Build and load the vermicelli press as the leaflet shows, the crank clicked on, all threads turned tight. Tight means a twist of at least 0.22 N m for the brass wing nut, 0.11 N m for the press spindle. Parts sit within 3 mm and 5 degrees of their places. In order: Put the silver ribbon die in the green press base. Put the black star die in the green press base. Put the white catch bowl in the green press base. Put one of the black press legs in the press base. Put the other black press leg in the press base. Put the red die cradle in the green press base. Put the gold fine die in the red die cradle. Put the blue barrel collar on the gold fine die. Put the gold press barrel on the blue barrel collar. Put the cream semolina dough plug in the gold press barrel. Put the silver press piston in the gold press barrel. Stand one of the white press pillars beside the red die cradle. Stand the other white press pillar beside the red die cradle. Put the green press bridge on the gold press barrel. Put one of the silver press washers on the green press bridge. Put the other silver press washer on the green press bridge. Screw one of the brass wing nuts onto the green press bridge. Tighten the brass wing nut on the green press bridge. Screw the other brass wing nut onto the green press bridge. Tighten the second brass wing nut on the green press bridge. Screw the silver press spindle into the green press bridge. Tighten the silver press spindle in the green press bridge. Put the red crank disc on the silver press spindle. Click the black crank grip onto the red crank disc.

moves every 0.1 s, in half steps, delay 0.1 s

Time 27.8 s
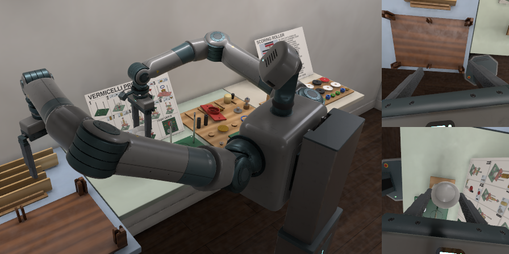C535 R456731576500600500438500579078e529651616 L404690469500600500563500577128e457622402

R608426563
R612442567e604460567
R618462572
R621484572
R616514568
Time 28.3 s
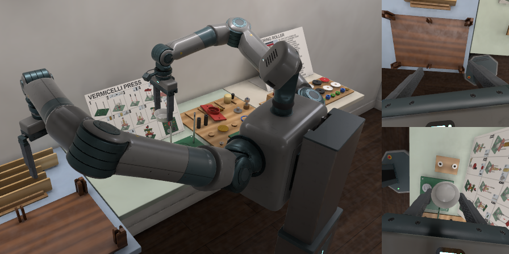C535 R478718590500600500438500579078e550642631 L404690469500600500563500577128e457622402

R603544562
R574582543
R542612525e523560532
R522632512500500500500e495572520
R512636505e487576515
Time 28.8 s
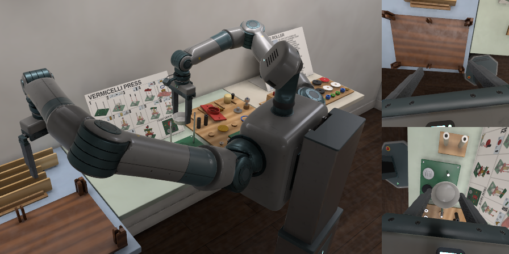C535 R494732600500600500438500579078e566648642 L404690469500600500563500577128e457622402

R510632504e488574513
R510622504e486570509
R510598504
R507574501
R504542501
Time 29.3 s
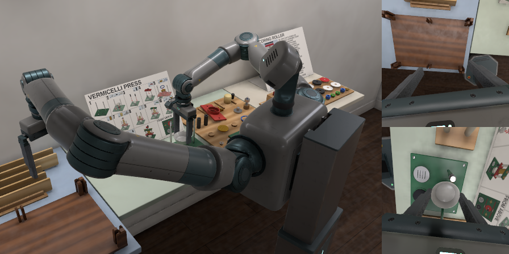C535 R495757601500600500438500579078e564662644 L404690469500600500563500577128e457622402

R503520500
hold
hold
hold
R503506500
R503516500
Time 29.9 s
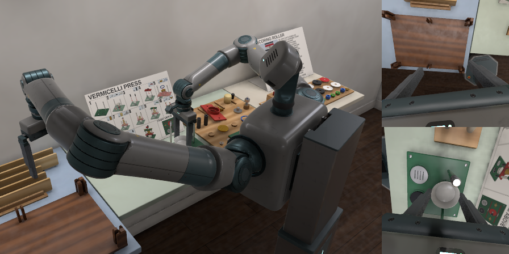C535 R496761601500600500438500579078e563665645 L404690469500600500563500577128e457622402

R503522500
R503522500
R503516500
hold
hold
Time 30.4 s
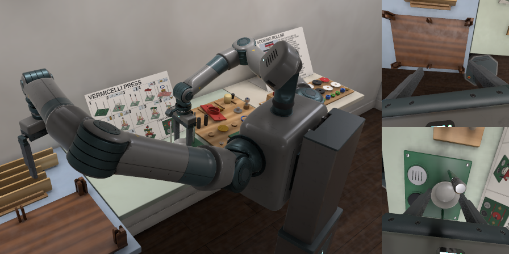C535 R496765600500600500438500579078e562668645 L404690469500600500563500577128e457622402

hold
R503498500500500500512
hold
hold
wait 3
R503484500
